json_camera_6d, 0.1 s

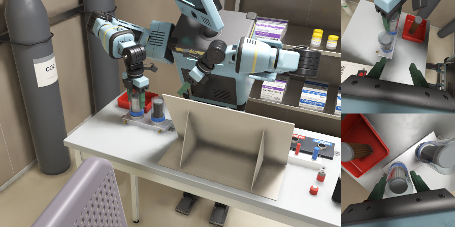R -142 -48 1474, -2 85 52, 68 39 -62, 65. L 54 -101 1411, -54 58 61, 39 -47 79, 64. Base. Camera 1693, 2 -86 -52
{"right": {"position": [-0.142, -0.048, 1.474], "rotation": [0.731, -0.346, 0.589, 0.682, 0.391, -0.617], "gripper": 0.065}, "left": {"position": [0.054, -0.101, 1.411], "rotation": [-0.749, -0.662, -0.029, 0.389, -0.474, 0.790], "gripper": 0.064}, "base": [0.000, 0.000, 0.000]}

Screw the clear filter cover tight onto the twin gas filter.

{"right": {"position": [-0.142, -0.048, 1.473], "rotation": [0.309, -0.489, 0.816, 0.951, 0.178, -0.254], "gripper": 0.065}, "left": {"position": [0.054, -0.101, 1.411], "rotation": [-0.749, -0.662, -0.029, 0.389, -0.474, 0.790], "gripper": 0.064}, "base": [0.000, 0.000, 0.000]}
